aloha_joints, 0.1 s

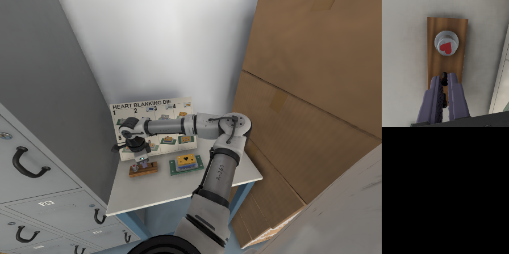R joints 61 102 -94 118 -81 81 -36, 675 -12 53, 1 1 -100, 100 2 1, 9. Torso joints 622. Base. Camera 246 -40 575, 69 -36 -63, -47 -89 0
[1.058, 1.781, -1.633, 2.051, -1.413, 1.407, -0.620, 0.08, 0.622, 0.000, 0.000, 0.000]

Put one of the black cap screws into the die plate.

[1.062, 1.795, -1.610, 2.048, -1.389, 1.422, -0.624, 0.00, 0.622, 0.000, 0.000, 0.000]
